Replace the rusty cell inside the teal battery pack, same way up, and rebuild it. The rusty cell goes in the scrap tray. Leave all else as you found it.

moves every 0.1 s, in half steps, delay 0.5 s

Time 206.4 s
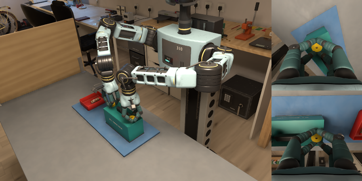C532 R459659473500600500444500583000t519493630i519507630m481507630r481492630e455587548 L484659443500600500401500487000t519506630i519492630m481494630r481509630e557599419

Rt500499500i500502501m500501500r500501500 Lt499501500i500499500m500499500r500501500
R502504501t500495500i500506501m500505500r500496500 L502504501t500506500i500495500m500494500r500504500
Rt499490501i500511502m500510501r500490501 Lt500511501i500491501m500489501r500509501
R502504501500498500500t499490501i500512502m500511501r500489501 L502504501500498500500t500512501i500490501m500488501r500510501
R500502500500472500500t500492500i500510501r500489501 L502502501499472502500t499510501m500489502
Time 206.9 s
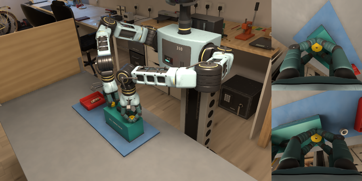C532 R459659473500600500456500590000t519492631i519507629m481507630r481492630e455586548 L484659443500600500400500502000t519506630i519491630m481493630r481509630e557599419

R502498501500428500500t500496500i500505500m500505500 L503500502499428502500t500504500m500494501
R502496501500388500500t500499500r500498500e492516502 L503498502500388500500t500501500m500498500e499492504
R502496504500366500500 L502496501500366500500
R501498503499360502500 L502496501500360500500e496482507
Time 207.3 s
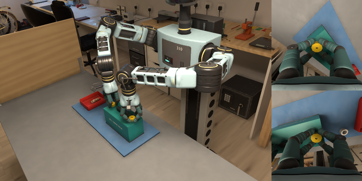C532 R459659473500600500456500590011t519486631i519513631m481513631r481487630e455586548 L484659443501600500400501502011t519514631i519486631m481487630r481514631e557599419

R502498501499358502500 L502496501498358499500
R502498501500358500500e493518503 L501496503500358500500
R502496501500358500500 L502496501500358500500
R502496501500358500500 L502496501500358500500e496484507
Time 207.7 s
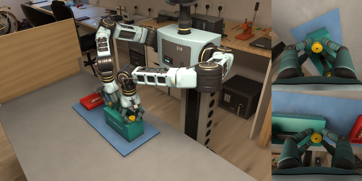C532 R459659473500600500423500563023t518480631i519520631m481519631r481480631e455588548 L484659443500600500408500460023t519520631i519481631m481480631r481520631e557599419

R502496501500358500500 L502498501500358500500
R502498501500358500500e497514498 L501498503500358500500
R501498503499358502500 L502498501500358500500
R502500501499358502500 L502498501500356500500e497484508
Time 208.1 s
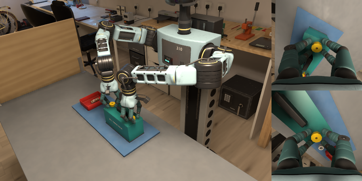C532 R459659473500600500401500486023t518481631i519520631m481520631r481480631e453591549 L484659443500600500467500405023t519520631i519481631m481480631r481520631e557596419

R502500501501358503500 L502498501500356500500
R502498501502358501500e498512496 L502498501500358500500e496478509
R501498503502358501500 L503498502500358500500
R502498501500358500500 L502498501500358500500
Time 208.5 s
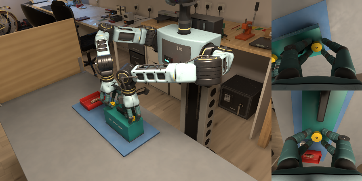C532 R459658473500600500444500417023t518481631i519520631m481520631r481480631e452594549 L484659443500600500548500412023t519520631i519481631m481480631r481520631e557594420

R502500501500356500500e498512499 L503500502500358500500e496482509
R502500501500356500500 L502498501499358502500
R502500501499358502500 L502498501499358502500
R503500502499358502500e499512497 L502498501500358500500e495478514
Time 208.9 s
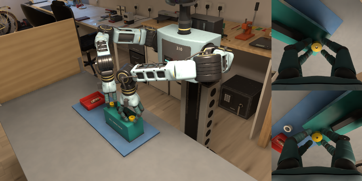C532 R459658473500600500524500403023t518481631i519520631m481520631r481480631e451596549 L484658443501600500597499477023t519520631i519481631m481480631r481520631e557591421

R503498502499358502500 L502500501500358500500
R503500502501358503500 L502498501500358500500
R502498501501358503500e499510497 L502498501500358500500e494478515
R502498501501358503500 L502498501500356500500
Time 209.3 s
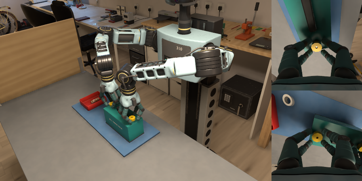C532 R459659473500600500588500453023t518481631i519520631m481520631r481480631e451598549 L484658443500600500582500557023t519520631i519481631m481480631r481520631e557588423

R502498501500358500500e499506497 L502500501498356499500
R502500501500382500500 L503500502498382499500
R502500501500426500500 L502498501499428502500
hold
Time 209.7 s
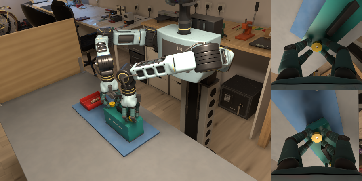C532 R459659473500600500594500534023t518481631i519520631m481520631r481480631e450600549 L484658443500600500513500599023t519520631i519481631m481480631r481520631e556584425

L502498501500492500500
hold
hold
Rt500506500i500495500m500495500r500505500 Lt500495500i500505500m500505500r500494500
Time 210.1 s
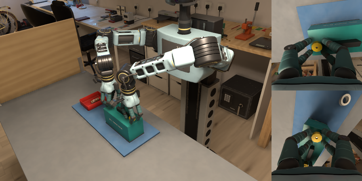C532 R459659473500600500544500590023t518481631i519520631m481520631r481480631e450601549 L484658443501600500440500580023t519520631i519481631m481480631r481520631e556580428

hold
Rt500506500m500495500r500505500 Lt500495500i500505500
Rt500506500i500495500m500495500r500505500 Lt500495500i500505500m500505500r500494500
Ri500495500m500495500r500505500 Lt500495500i500505500m500505500r500495500
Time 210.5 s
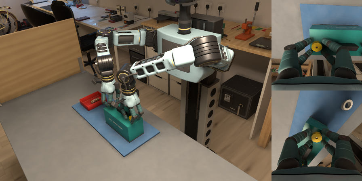C532 R459659473500600500537500593023t518481631i519520631m481520631r481480631e450602549 L484658443501600500434500575023t519520631i519481631m481480631r481520631e556579428

Ri500495500m500495500r500505500 Lt500496500i500505500
Rt500502499i500499499m500498499r500502499 Lt500498499i500503499m500503499r500496499
Rt500505498i500494497m500494497r500507497 Lt500494498i500508497m500508497r500491497
R501498503500508500500m500494497 L502500501500508500500t500492497i500511495m500512495r500488495
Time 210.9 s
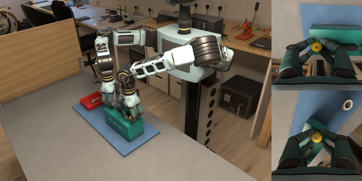C532 R459659473500600500537500593012t518487631i519515631m481515631r481485631e450602549 L484658443501600500434500575013t519514631i519485631m481485631r481514631e556579428

R501500503500546500500t500505498i500493497m500492497r500509496 L502500501500546500500t500492497i500512495m500513495r500487494e499508497
R501500503500590500500t500505497i500493497m500490496r500511495 L502500501500592500500
R501500503500626500500t500506497m500490495r500511495e502492497 L502500501500626500500i500508496m500507497r500491496
R501500503500638500500t500506497i500493497m500489495r500512495 L502500501500638500500t499497499i500507497m500505498r500492497
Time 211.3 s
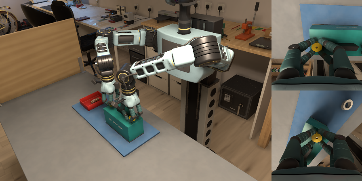C532 R459659473500600500537500593004t518491631i519511631m481511631r481487631e450602549 L484658443501600500434500575005t519511631i519490631m481488631r481510631e556579428

R501500503500642500500t500508497i500489495m500486494r500514494e504486498 L502502501502642501500r500493497e501526484
R501502503500644500500t500509496i500487494m500484493r500515493 L503502502502642501500
R501500503498644499500i500487494 L503502502500642500500i500506498m500504499r500493497
R501500503498644499500m500486493r500512494e504492498 L503502502500642500500t500498500i500505499m500503499r500495498e502524487
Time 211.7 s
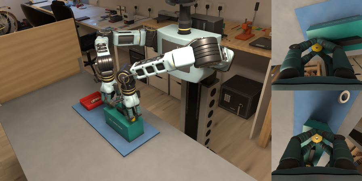C532 R459659473500600500564500577000t519493630i519507629m481509630r481491630e450602549 L484659443501600500461500592000t519507630i519493630m481494629r481507630e556580428

R501500503498642499500t499507497i500489496m500488494r500510495 L503502502500644500500i500504498m500502499
R501500503501644498500t499506497i500491496m500489495r500509496e505484496 L502502501500644500500t500499500i500504499r500497499
R501500503501644498500t499505498i500492497m500490496r500508497 L502502501500644500500t499500500i500503499m500501500r500498499
R501500503500644500500t500504498i500493497m500491496r500507497 L502502501500642500500t499501500i500502499e497520493
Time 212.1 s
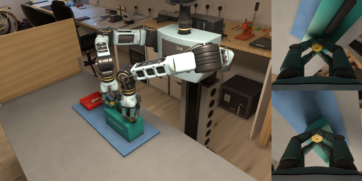C532 R459659473499600500600501505000t519495629i519507628m481507630r481494629e451600549 L484659443500600500541500591000t519507630i519493630m481493629r481507630e556584425

R501502503500642500500i500494497m500492496r500506497 L502502501500642500500m500500501r500499499
R501502503500642500500t500503499i500495498m500493497r500505498 L503504502500642500500i500501499
R499502502498642499500m500494497r500504498e504488498 L503502502500644500500t500501500i500501500m500499500r500499500e496518495
R499500502498644499500 L502502501500644500500
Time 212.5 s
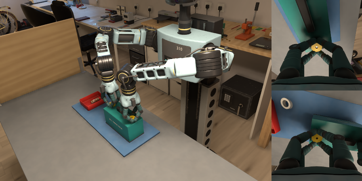C532 R459659473500600500570500429000t519494629i519507629m481507630r481494629e451598549 L484659443500600500595500530000t519506630i519492630m481493630r481508631e557588422

R501500503498644499500i500496498 L502502501498644499500
R501500503500644500500t499503499i500496499m500494498e505486496 L502502501498642499500t499500500i500503499m500501500r500498499e497516498
R501502503500642500500m500495498 L503502502498642499500t499499500i500504499m500503500r500497499
R501502503500642500500r500504499e508482496 L503502502500642500500m500503499
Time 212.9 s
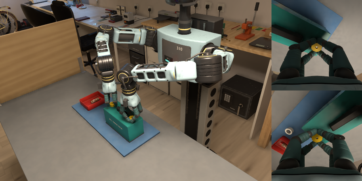C532 R459659473500600500495500400000t519494630i519507629m481508630r481494629e452596549 L484659443500600500586500450000t519507630i519491630m481492630r481508630e557592421

R499502502500642500500t500502499i500497499 L503502502500644500500e497514498
R501502503500644500500m500496498r500503499 L502502501500644500500i500503499m500502499r500498499
R501502503500644500500i500498499m500496499r500502499 L502502501500644500500i500502499m500501500
R501502503498644499500t499502499i500499500m500497499e508482496 L502502501500642500500t500501500m500499500r500499499e497514498
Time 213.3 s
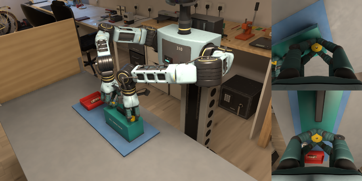C532 R459659473500600500422500437000t519494630i519507629m481508630r481493629e452594549 L484659443500600500520500402000t519507630i519491631m481492630r481508630e557595420

R501502503498642499500 L502502501498642499500i500501499
R501502503500634500500i500498499 L502502501500634500500i500501500r500499500
R501502503500596500500i500497499m500496498r500504498 L502502501500596500500t500499500i500502500m500501500r500498500
R501502503500552500500t500503499m500495498 L502502501500552500500t500497499i500505498m500504499r500494498
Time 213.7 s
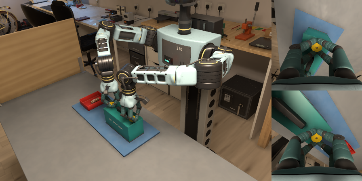C532 R459659473500600500401500516000t519493630i519507629m481508630r481493630e453591548 L484659443500600500440500420000t519507630i519492631m481493630r481508631e557597419

Ri500497499r500505498 Li500506497m500505498
Rt500504499i500496499m500494498r500506498 Li500505498m500503499r500495498
Rt499504498i500496498 Lt499499500i500503499m500501500r500497499
Li500502499
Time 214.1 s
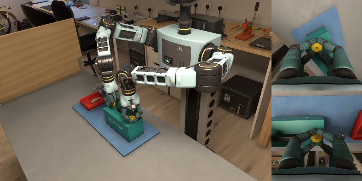C532 R459659473500600500444500583000t519493630i519507629m481508630r481493630e455588548 L484659443500600500401500488000t519508630i519492631m481492630r481508631e557599419

Rt499502499i500498499m500496498r500504498 L502502501t499501500i500501499m500499500r500499499
Rt500496500i500504501m500503500r500498500 Lt500505500i500496500m500495500r500504500e499494502
R502504501t500490501i500511502m500510501r500490501 L502504501500498500500t500510501i500490501m500489501r500509501
Rt500488501i500513502m500512501r500488501 L502504501t500511501i500489501m500488502r500511501
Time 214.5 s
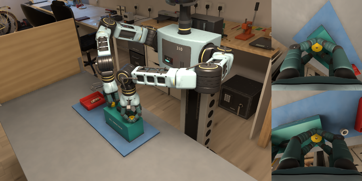C532 R459659473500600500456500590000t519493630i519506629m481507630r481493630e455587548 L484659443500600500400500502000t519507630i519493630m481493630r481508631e557600419

R502504501500472500500t500489501i500513502m500512501r500488502 L502502501500472500500t500509501i500490501m500489502r500510501
R502500501500428500500t500495500m500506501r500491501e497510498 L502500501500428500500t500504500i500495500m500494500r500506500
R502496501500388500500t500499500i500503500r500497500 L503498502500388500500m500498500r500503500
R501496503500366500500 L503496502500366500500r500501500e498490503
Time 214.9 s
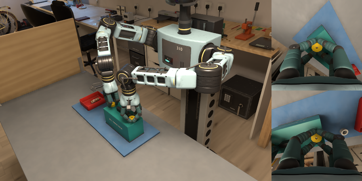C532 R459659473500600500456500590000t519491630i519507629m481508630r481492630e455587548 L484659443500600500400500502003t519510630i519491630m481492630r481509630e557600419

R501496503500360500500i500499500r500501500 L502496501500360500500
R501498503500358500500r500501500e493516500 L502496501500358500500r500499500e497482508
R502496501499358502500 L501496503500358500500
R502496501499358502500 L502496501498358499500
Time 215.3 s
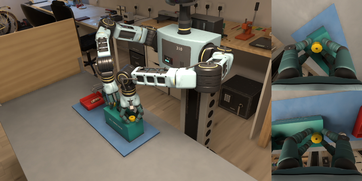C532 R459660473500600500437500577024t519480631i519520631m481519631r481479631e455588548 L484660443500600500402500479023t519520631i519481631m481480631r481520631e557599419

R502496501499358502500e496516499 L502496501498358499500e496486507
R502498501500358500500 L502498501500358500500
R502498501502358501500 L502498501500358500500e498484506
R502498501502356501500 L502498501500358500500
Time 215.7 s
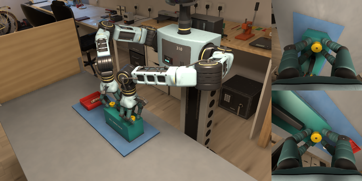C532 R459659473500600500400500507023t519480631i519520631m481520631r481480631e453591548 L484659443500600500449500414023t519520631i519480631m481480631r481520631e557597419

R502498501499356502500e497514498 L502498501500356500500e497482508
R502500501500358500500 L502498501500356500500
R501500503500358500500 L502498501500358500500
R502500501500358500500e497514498 L503498502500358500500e497484508
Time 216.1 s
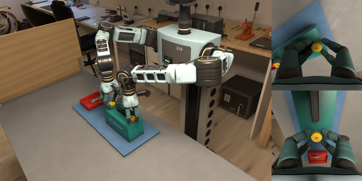C532 R459659473500600500428500431023t519480631i519520631m481520631r481480631e452593549 L484659443500600500529500404023t519520631i519480631m481480631r481519631e557595420

R502498501499358502500 L502498501500358500500
R502498501499358502500 L502498501500358500500e495478511
R503498502501358503500 L502500501500358500500
R503500502502358501500e499510497 L502500501499358502500
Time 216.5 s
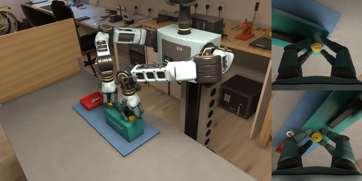C532 R459659473500600500504500400023t519480631i519520631m481520631r481480631e452596549 L484659443501600500591500458023t519520631i519480631m481480631r481519631e557592421

R502500501502358501500 L502498501497358501500e495478514
R502500501500358500500 L502498501500358500500
R502498501499356502500 L502498501500358500500e494476515
R502498501499356502500 L502500504500358500500
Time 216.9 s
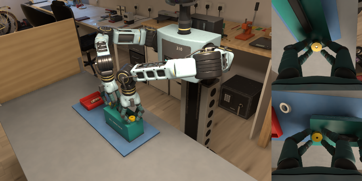C532 R459659473500600500577500436023t519480631i519520631m481520631r481480631e451598549 L484659443501600500592499539023t519520631i519480631m481480631r481519631e557589422

R502498501499358502500e499506497 L502498501500356500500
R502500501502358501500 L503498502500358500500
R502500501500382500500 L502498501500382500500e493478517
R503500502500426500500 L502500501500428500500
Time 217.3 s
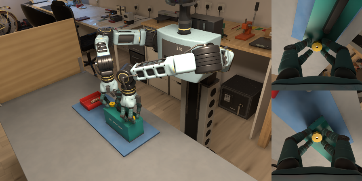C532 R459659473500600500599500513023t519480631i519520631m481520631r481480631e451600549 L484659443500600500533500594023t519520631i519480631m481480631r481519631e556585424

L502500501498468499500
hold
L502498501
hold
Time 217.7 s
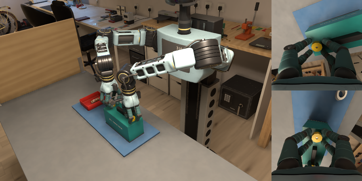C532 R459659473500600500556500583023t519480631i519520631m481520631r481480631e450601549 L484659443500600500452500588023t519520631i519480631m481480631r481519631e556581427

Rt500505500i500495500m500494500r500505500 Lt500495500i500505500m500505500r500494500
hold
Rt500505500i500495500m500494500 Lt500495500m500505500r500494500
Rt500505500i500495500m500494500r500505500 Lt500495500i500505500m500505500r500494500
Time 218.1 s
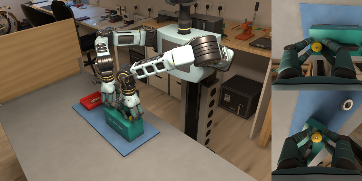C532 R459659473500600500537500593023t519480631i519520631m481520631r481480631e450602549 L484659443501600500434500575023t519520631i519480631m481480631r481519631e555579428

Rt500505500i500495500m500494500r500505500 Lt500495500i500505500m500505500
R502498501t500505500i500495500 Lt500495500i500505500m500505500
Rt500501499i500498499m500497499r500502499 Lt500497499i500504499m500504498r500495498
Rt500503498i500493497m500492496r500507497 Lt500493497i500510496m500512495r500488495
Rt500505497i500490495m500489494r500510495 Lt500489494i500516492m500517491r500482491
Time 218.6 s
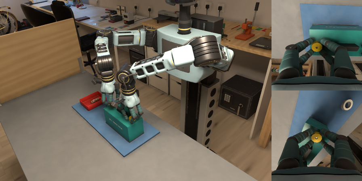C532 R459659473500600500537500593014t519485631i519515631m481515631r481484631e450602549 L484659443501600500434501575015t519515631i519485631m481485631r481514631e555579428

Rt500503499i500494497m500493497r500507497 Lt500490495i500514493m500515493
R501498503499508502500t500503499i500494497m500492496r500508497 L502498501500508500500i500513494
R499498502500544500500t500504498i500494497m500491496r500508497 L502498501500544500500t499493497m500513494
R499500502500588500500t499505498i500493497m500489495r500509496e502494497 L502498501502588501500i500513493r500484492
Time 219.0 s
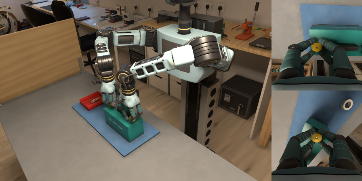C532 R459659473500600500537500593005t519490631i519511631m481511632r481487631e450602549 L484659443501600500434501575005t519511631i519489631m481489631r481510631e555579428

R499500502500620500500t499506497i500491496m500488494r500510495 L502500501502620501500
R501500503500634500500t500506497i500489495m500486493r500512495 L503500502500632500500i500512494m500512494r500485493e503524485
R501500503500636500500t500508496i500486493m500484491r500514493 L503500502499636502500t499495498i500510495m500511495r500487493
R501502503500638500500t500508497m500484492e502492497 L503502502500636500500t499496499m500510496r500487494
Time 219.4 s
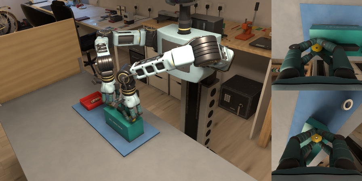C532 R459659473500600500538500593000t519492629i519507629m481508630r481490629e450602549 L484659443501600500435501576000t519505628i519494629m481494629r481507630e555579428

R501502503500638500500 L503502502500636500500i500509496m500509496r500488494
R501500503500638500500e504488498 L503502502500636500500r500489495e500522490
R499500502500638500500m500484492r500513494 L503502502500636500500t499497499i500507497m500508497r500490496
R499500502500638500500 L503502502500636500500t499498500i500506498m500506498r500492497
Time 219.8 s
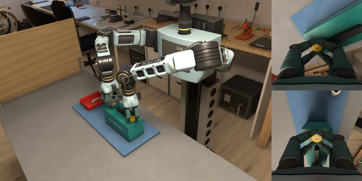C532 R459659473500600500582500557000t519493629i519506629m481507630r481492629e450601549 L484659443501600500488500599000t519505628i519494629m481495629r481507630e556583426

R501500503498638499500e503490499 L503502502500636500500t499499500i500505498m500505498r500494497e498522492
R501500503498638499500 L502502501501638498500t499500500i500503499m500503499r500496498
R501500503498638499500 L502502501501638498500t499501500i500503499m500502499r500497498e497520493
R501502503501638498500 L502502501500636500500t499502501i500502500m500501500r500498500
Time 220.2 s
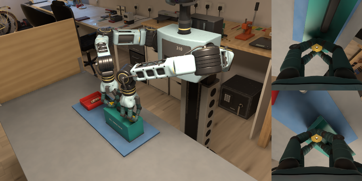C532 R459659473500600500598500481000t519494629i519506629m481506629r481493628e451600549 L484659443500600500562500578000t519505629i519494629m481494629r481507630e556587423

R501500503501638498500e504488498 L504502501500636500500i500501500e499516494
R501500503500638500500 L504502501500636500500m500500501r500499500
R501500503500638500500 L504504501500636500500t500502501i500500499
R501500503498638499500e504486498 L502504501500636500500e498516496
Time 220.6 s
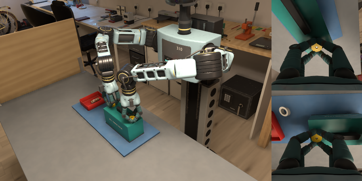C532 R459659473499600500554500416000t519494629i519506629m481506629r481494629e451598549 L484659443500600500600500510000t519505629i519493630m481494630r481507630e557590422

R501500503498638499500 L502504501500636500500i500501500
R501500503500638500500 L502502501498638499500i500501500m500499500
R501500503500638500500e505484496 L503502502498638499500r500497500e498514499
R501500503500636500500 L503502502498638499500
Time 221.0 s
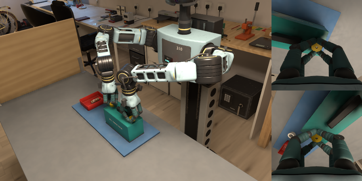C532 R459659473500600500478500403000t519494629i519506629m481506629r481494629e452596549 L484659443500600500576500435000t519506630i519492631m481493630r481508631e557593421

R501500503500636500500 L503502502500636500500r500498500
R501500503500628500500e508484496 L503502502500628500500i500501500e497512498
R501500503500592500500 L504502501500592500500
R502500501500550500500 L504502501500550500500
